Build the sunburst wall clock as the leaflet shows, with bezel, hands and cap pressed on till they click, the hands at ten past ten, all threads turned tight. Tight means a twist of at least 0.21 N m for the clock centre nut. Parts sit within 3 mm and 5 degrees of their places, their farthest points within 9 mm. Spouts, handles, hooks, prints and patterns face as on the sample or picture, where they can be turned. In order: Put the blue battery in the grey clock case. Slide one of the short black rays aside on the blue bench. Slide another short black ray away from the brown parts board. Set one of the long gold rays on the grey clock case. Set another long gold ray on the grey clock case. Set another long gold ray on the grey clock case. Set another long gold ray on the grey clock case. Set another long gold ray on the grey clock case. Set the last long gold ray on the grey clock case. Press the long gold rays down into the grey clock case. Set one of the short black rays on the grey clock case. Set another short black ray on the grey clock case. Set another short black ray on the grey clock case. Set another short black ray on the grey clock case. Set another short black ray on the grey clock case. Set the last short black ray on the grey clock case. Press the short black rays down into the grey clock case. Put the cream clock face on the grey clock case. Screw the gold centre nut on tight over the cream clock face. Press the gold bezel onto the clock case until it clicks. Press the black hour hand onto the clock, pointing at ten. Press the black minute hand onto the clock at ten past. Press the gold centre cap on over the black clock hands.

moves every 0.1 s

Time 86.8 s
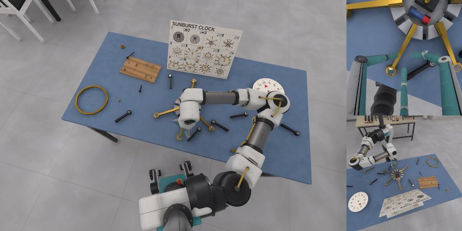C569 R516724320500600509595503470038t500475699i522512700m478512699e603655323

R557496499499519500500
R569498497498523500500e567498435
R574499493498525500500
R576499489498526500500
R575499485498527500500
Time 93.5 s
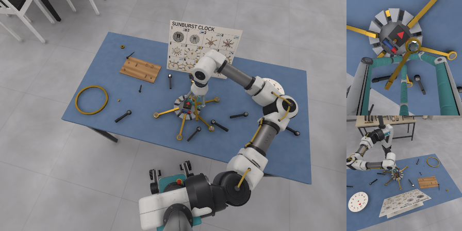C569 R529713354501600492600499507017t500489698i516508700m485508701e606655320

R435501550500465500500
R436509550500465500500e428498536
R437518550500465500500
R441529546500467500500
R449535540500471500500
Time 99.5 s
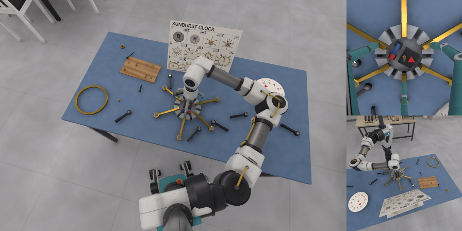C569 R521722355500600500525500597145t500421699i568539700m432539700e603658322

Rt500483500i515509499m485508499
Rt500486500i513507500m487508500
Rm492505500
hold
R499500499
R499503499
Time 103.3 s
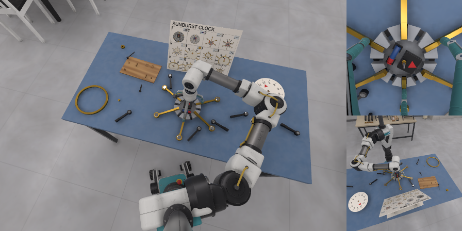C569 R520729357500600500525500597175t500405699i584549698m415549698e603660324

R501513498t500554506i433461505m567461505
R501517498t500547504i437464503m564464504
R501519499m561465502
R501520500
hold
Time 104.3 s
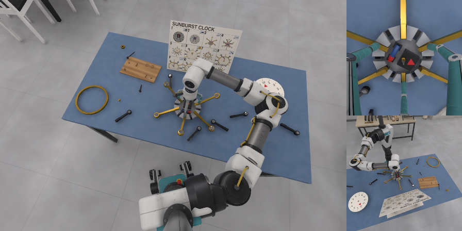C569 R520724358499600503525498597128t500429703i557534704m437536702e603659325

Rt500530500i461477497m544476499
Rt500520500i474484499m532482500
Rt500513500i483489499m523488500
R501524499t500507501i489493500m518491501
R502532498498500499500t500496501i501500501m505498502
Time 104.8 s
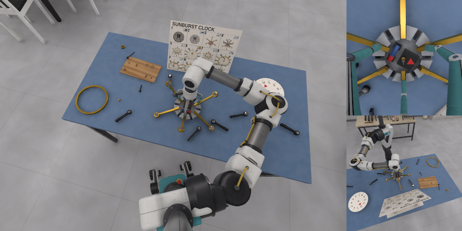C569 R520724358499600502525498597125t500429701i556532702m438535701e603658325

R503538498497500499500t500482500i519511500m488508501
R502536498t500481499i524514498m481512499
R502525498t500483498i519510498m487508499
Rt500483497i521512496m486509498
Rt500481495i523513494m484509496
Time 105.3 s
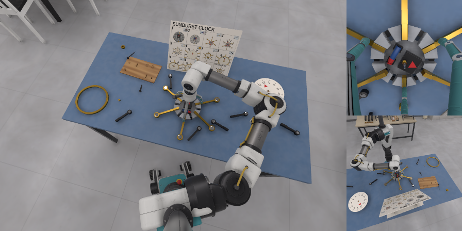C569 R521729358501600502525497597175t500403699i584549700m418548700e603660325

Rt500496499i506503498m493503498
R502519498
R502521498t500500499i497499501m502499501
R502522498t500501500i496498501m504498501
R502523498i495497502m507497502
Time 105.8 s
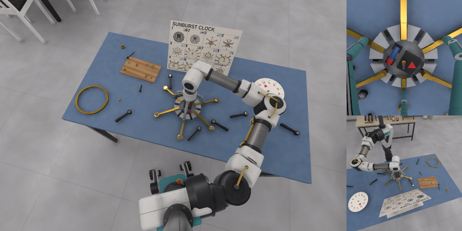C569 R521730358500600501525499597175t500400698i591552696m408553696e603661325

R502521498t500502501i493497503m508496503
R502514498t500503502i492496504m510495505
R502507498t500504502i490495505m512494506
R502501498t500504502i489494505m513493506
R501494498t500505502i487494506m514492506
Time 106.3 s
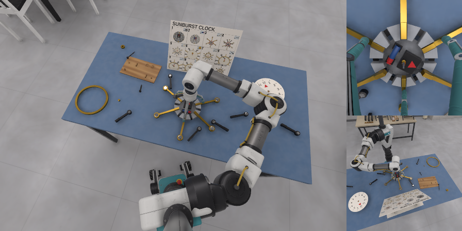C569 R521729356500600501525499597175t500401699i590550697m411551697e603660323

R501486497499501500500i486494506m514492506
R500481497500504500500i487495505m513493505
R499483497500511500500t500500499m506497502
R499489498500520500500t500499499i504502498m495503498
R499495499500531500500t500498499i507503497m492504497
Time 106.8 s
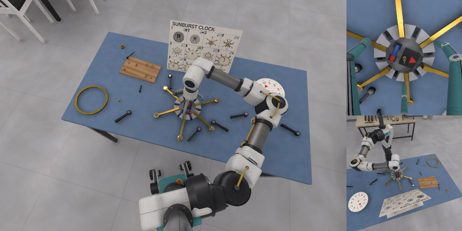C569 R521724355500600500535500594169t500405700i577545702m424544702e603658322

R499498499500541500500e501498499
R499499499500549500500
R499500499500551500500
R499500499500548500500
R499500499500541500500
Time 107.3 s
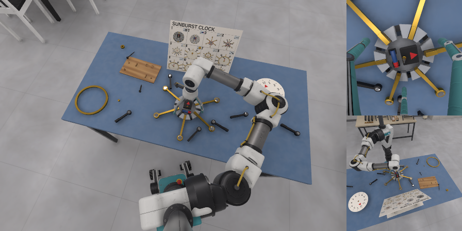C569 R521724355500600500588500548175t500403699i583548700m417548700e603658322

R499499499500530500500
R499501498500520500500
R499504499
R499507499
R500510499
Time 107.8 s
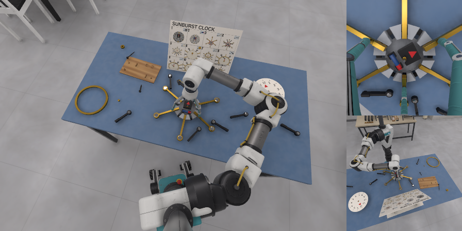C569 R521725355500600500596500527175t500403699i583548700m417548700e603659322

R500512498
R500513498
R500516499
R500521499
R501526499
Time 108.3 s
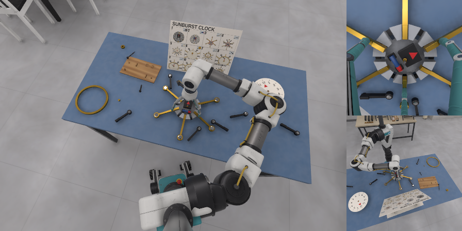C569 R521727357500600500596500527175t500403699i584549699m416550699e603660324

R501529499t500501501
R501528499t500502501
Ri497497502
Rt500503502i496496503m505495503
Rt500504502i495495503m507494504
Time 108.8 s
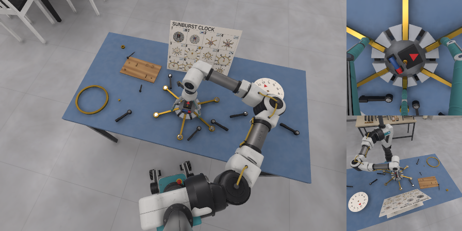C569 R520730358499600501596501527175t500402699i586551698m412552697e603662325

Ri495494503
Ri494494503m509493504
Rt500505502m510492505
R501521499t500507501i492494502m510493503
R501516499t500512501i488492502m514492503
R501512499t500507502i494495503m508495504
R501510499t500519505i476485508m525485508
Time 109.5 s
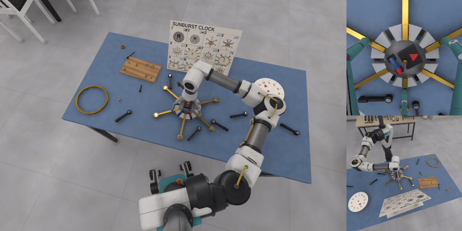C569 R520730357499600501596501527175t500403697i586551696m413551696e603662324

Rt500536507i455473509m546473509
R501513499t500553506i434461505m566461505
R501516498499500499500t500547504i437463503m561465502
R501518499
R502519499
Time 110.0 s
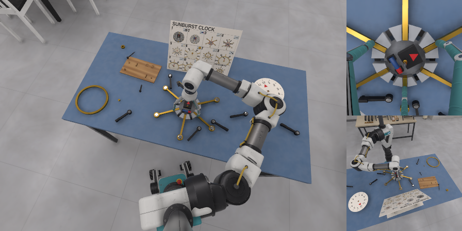C569 R520729357499600501596500527163t500415700i576545700m422546699e603662324

R502519499
hold
hold
R500500501500500500500m560464503
hold
hold
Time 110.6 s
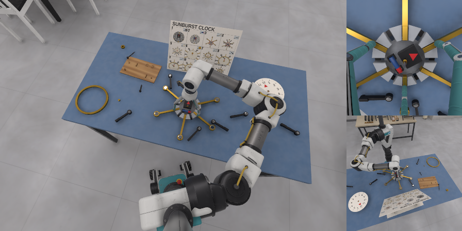C569 R520727357499600501596500527153t500420701i571542701m426543701e603661324

Rt500531504i454472503m549471503
Rt500528500i458475498m548473498
Rt500520500i468481499m539478499
Rt500513500i477486500m530483500
Rt500504500i487492500m520489501
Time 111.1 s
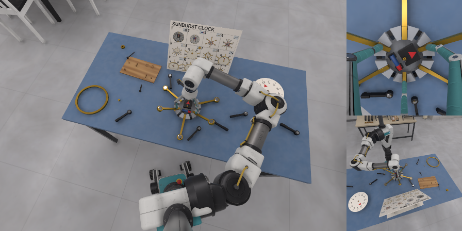C569 R520724358499600502596500527124t500434702i557534703m436537702e602660325

R499520499t500499501i493496501m513493502
R500526498498500500500t500495500i499499501m508496502
R502533497498500500500t500485500i510505501m496502502
R502530497t500481499i515508499m489506500
R503525497499500499500t500482499i515508499m489506500
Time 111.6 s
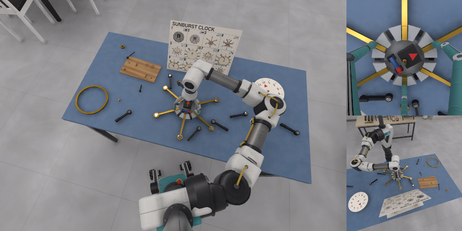C569 R520728358499600502596500526153t500418702i571540701m426543701e603661324

R501524498t500482497i516510498m488506498
Rt500493498i517509496m486505497
Rt500500499i519508495m485504496
Ri502500499m485504496
R505521496t500503501i497498501m485505496
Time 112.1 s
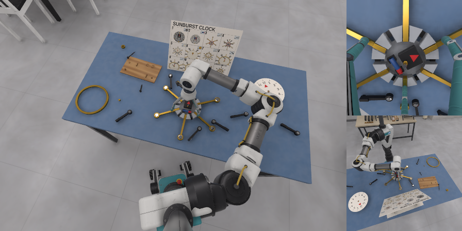C569 R521729357503600499596498527175t500401698i589551697m423546701e602662326

R505523497t500504502i495497502
R504522498i492496503m503499501
Rt500507503i489497504m508497503
R502516498t500508503i488496505m510496504
R502508498i487496506m512495505
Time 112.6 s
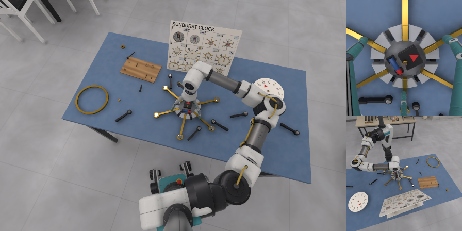C569 R520730358499600501596500527175t500399698i592551696m407552695e603662324

R502500498t500509504i485495507m514494506
R502491498t500510504i483495507m515494506
R502484498498506499500i483495506m514494505
R501479498499513500500t500507502i486496505m510496504
R499478498499519500500t500498499i495498502m498500500
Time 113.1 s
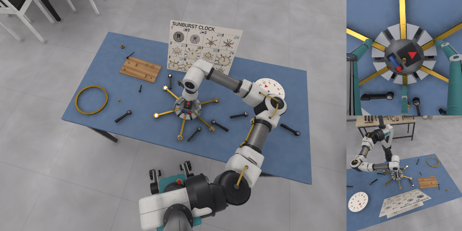C569 R521726355500600500598500521165t500410702i575546703m423545702e603661322

R499481498500521500500t500495498i506502498m494502498
R498488498500517500500t500494498i509503496m493503497
Ri508503497
R499498499i504501498
hold
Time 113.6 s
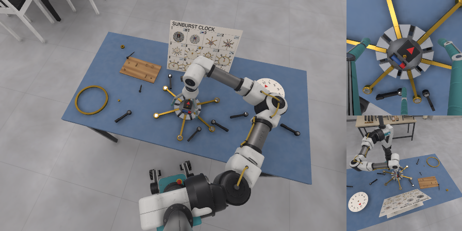C569 R521721355500600500600500501175t500404700i582548700m417548699e603659323

hold
Ri501500500
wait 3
R499500498
hold
hold
R499500499
hold
hold
Rt500504500i496498500m504498500
Rt500510500i491495500m509495500
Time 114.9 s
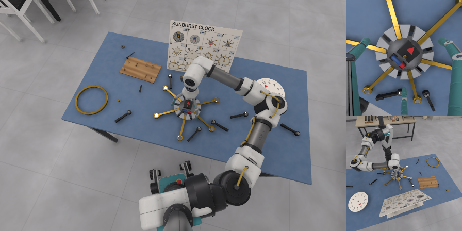C569 R521722355500600500600500501175t500405700i583548700m417548699e602659323

R499498499t500511500i490494500m510494500
Rt500511500i491494500m510494500
Rt500511500i490494500m510494500
Rt500511500i490495500m510494500
Rt500510500i490495500m510494500
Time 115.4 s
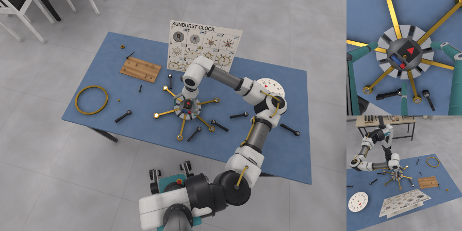C569 R521721355500600500600500501138t500424700i566538700m435538700e602659323

Rt500510500i490495500m510494500
Rt500510500i491495500m504498500
Rt500503500i497498500m504498500
Rt500503500i498498500m503498500
Rt500505500i492495500m510494500
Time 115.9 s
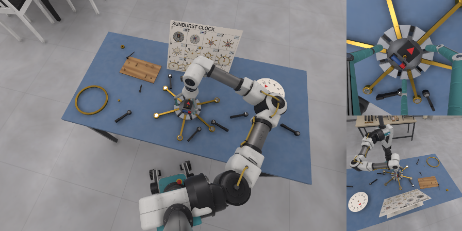C569 R520721355500600500600500501117t500435700i555532700m444533700e602659323

Rt500499500i500500499m501500500
Rt500502500i496498500m504498500
R499499499500502499500t500499500i503502500m497502500
R498499498500507499500m498501500
R497499498500517500500
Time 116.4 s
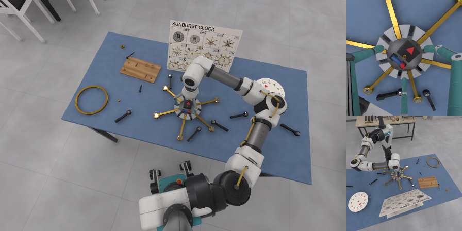C569 R520721355500600500600500499110t500438700i553531700m447531700e602659323

R494499498500531500500e499498501
R493499497500542500500
R491499497500548500500
R491499497500546500500
R493499498500536500500
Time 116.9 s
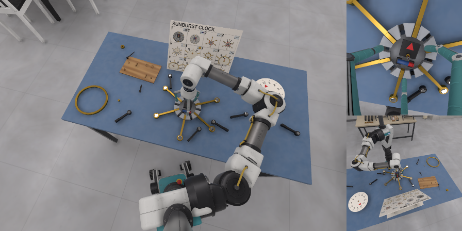C569 R518721355500600500585500447111t500438700i553531700m446531700e600659324

R495499498500524500500
R497498499501513500500
hold
hold
hold
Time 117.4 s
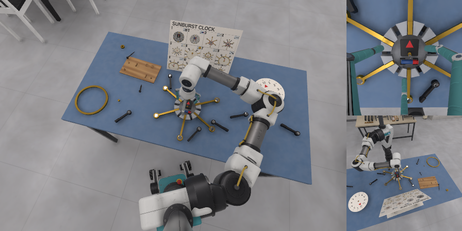C569 R517721355500600500571500430111t500438700i553531700m446531700e600659324

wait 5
R500504498
R500509497
R500514497
R499514498
R499513499
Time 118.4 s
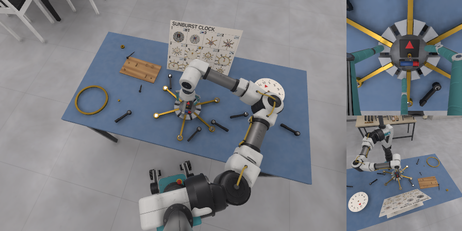C569 R517725354500600500571500430111t500438700i553531700m446531700e600660324

R499512499
R499510499
R500509499
R500510499500500499500
R500511499
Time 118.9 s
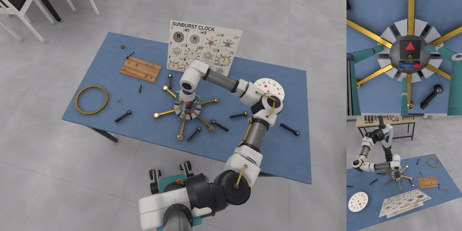C569 R517728355499600500571501430111t500438700i553531700m446532699e600662325

Rt500500499
hold
Rm499499502
hold
Rt500499501
hold
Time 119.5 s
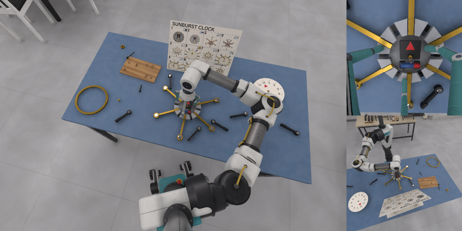C569 R517728355498600499571501430111t500438699i553531700m447532699e600662325

Ri509505500
hold
Ri511506500
Ri517509498
Ri521512496
Ri523512496
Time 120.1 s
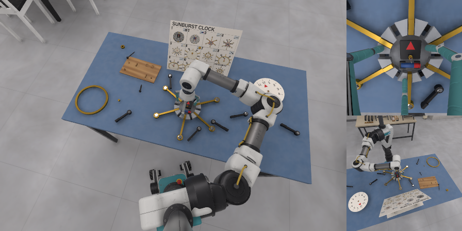C569 R517728355499600499571501429112t500438699i556532700m447533699e600662325

hold
hold
hold
hold
R501506499t500499500i502502499m498498501
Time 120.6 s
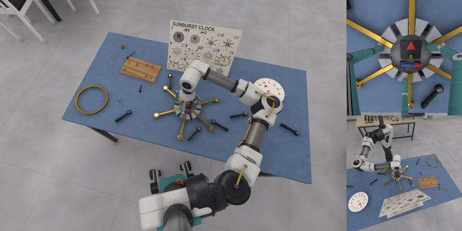C569 R517728355499600499571501429115t500438699i560534700m448533699e600662325

R501502498i500501500m499499501
R501496499t500501500i499499500m501500500
R501490499t500501500m501501500
R500481499m501501500
R499476498t500499500m499500500
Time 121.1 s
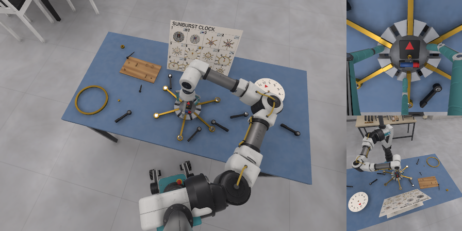C569 R517726354500600500571500430114t500439699i559533700m448533699e600661324

R498480498i499500499m498500500
Rm498499500
Ri498499500
Ri497499500
Ri497498500
hold
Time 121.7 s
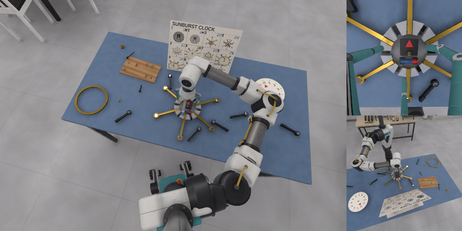C569 R517721354500600500571500430113t500438699i556532699m447532699e599659325

hold
Ri499500500
R500499499500503500500
R501499499500508500500
R502499498500518500500
R503499498500530500500e505498497
R504499497500542500500
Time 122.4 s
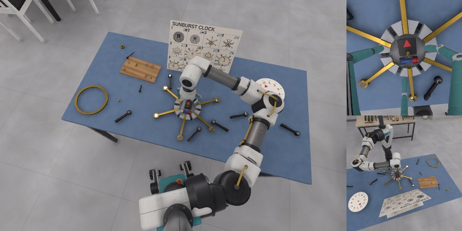C569 R518721354500600500558500419112t500438699i554531699m446532699e600659324

R505499497500551500500
R505499497500556500500
R506499498500559500500
R506499498500560499500
R506499498500560499500
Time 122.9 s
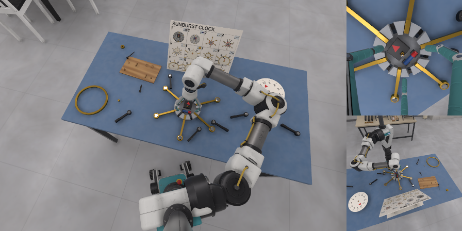C569 R520721353500600500484500401112t500438699i554531699m446532699e602659322

R505499497500560499500e507499495
R505499497501559500500
R505499497501557500500
R505499497500553500500
R504499498500544500500
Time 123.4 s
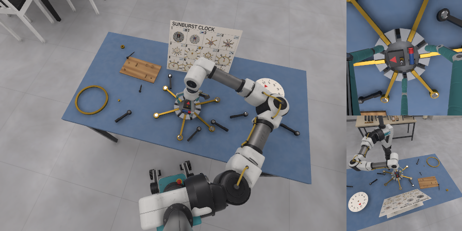C569 R522721353500600500416500446112t500438699i554531699m446532699e604659321

R503499498500532500500
R502499498500520500500
hold
hold
hold
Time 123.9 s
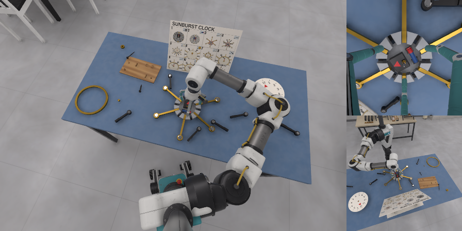C569 R524721353500600500404500473112t500438699i554531699m446532699e605660321

hold
R498505499
R498510499
R498515499
R499514499
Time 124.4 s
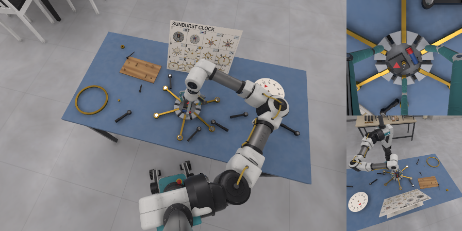C569 R523725353500600500404500473112t500438699i554531699m446532699e605661321

R499514499
R499512499
R499510499
R499509499
R500510499t500500501m498500501
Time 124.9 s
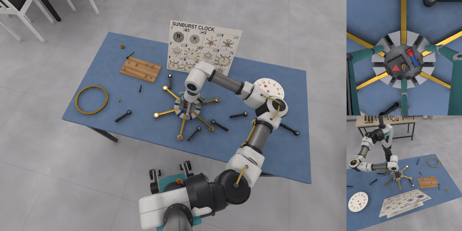C569 R523728354500600500404500473111t500437699i554531699m448531699e605663321

R500511499
hold
Ri499500502m497502500
Rm496503500
hold
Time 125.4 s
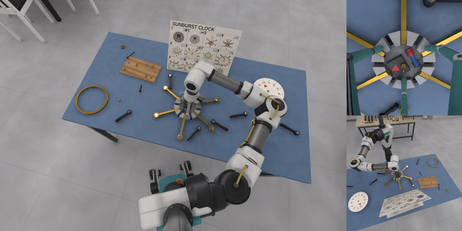C569 R523728354501600499404501473110t500437699i554531699m448530700e605663322

Rm495503500
Ri499501502
Rm491505500
Rm485509499
Rm482511498
Rm478513497
Rm478513496
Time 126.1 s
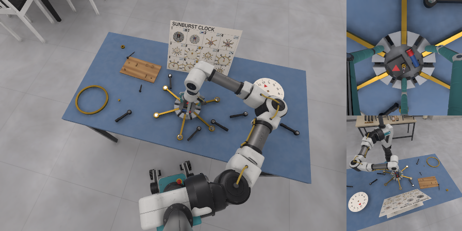C569 R523728354501600499404500473111t500438699i554532699m446531700e605663322

Rm477513496
R499511499501501500500m477512496
hold
hold
hold
R500507499i501499500m501500500
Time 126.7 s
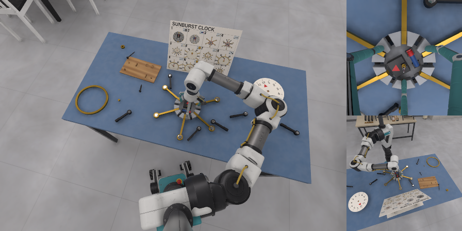C569 R523728354501600499404500473114t500438699i553532699m442533700e604663322

R500502499t500499500m504498500
R500497499m505498500
R500490498i500499501m504498500e505493497
R500482498m501499500
R499476498
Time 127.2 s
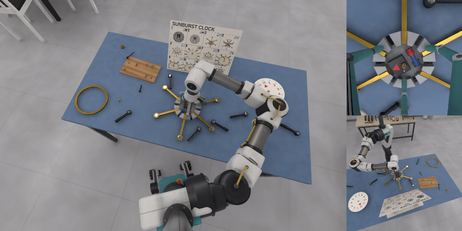C569 R524726353501600499404500473112t500438699i554531700m447531700e605661321

R499481498m499500500
hold
R499496498
hold
hold
R499499499500496500500
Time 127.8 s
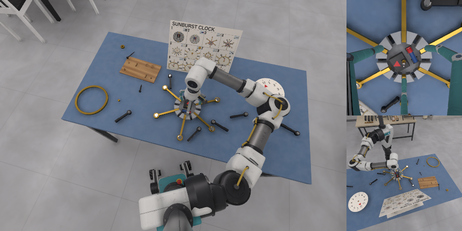C569 R523721353500600500404500474112t500438699i554531700m446531700e605659321

R499499499500490500500
R498499499500480500500
R498499499500469500500
R497499499500459500500
R497499498500451500500
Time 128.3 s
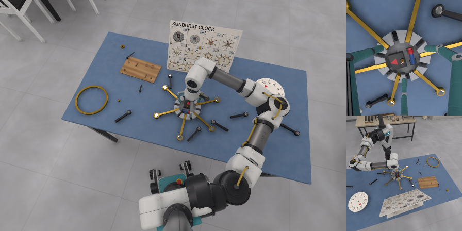C569 R523721353500600500416500445112t500438699i554531700m446531700e605659321

R497499498500447500500
R497499498500446500500
R497499498500445500500e500498500
R497499498500445500500
R497499498500445500500
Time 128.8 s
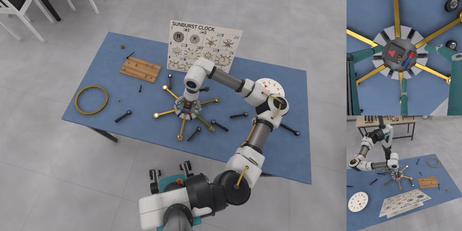C569 R522721352500600500478500402112t500438699i554531700m446531700e604659321

R497499498500445500500
R497499499500445500500
R497499499500445500500
R497499498500445500500
R497499498500445500500e500498500
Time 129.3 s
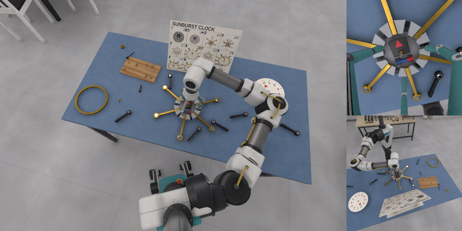C569 R521721352500600500554500416112t500438699i554531700m446531700e603659322

R497499498500445500500
R497499498500445500500
R497499498500445500500
R497499498500446500500
R497499498500450500500
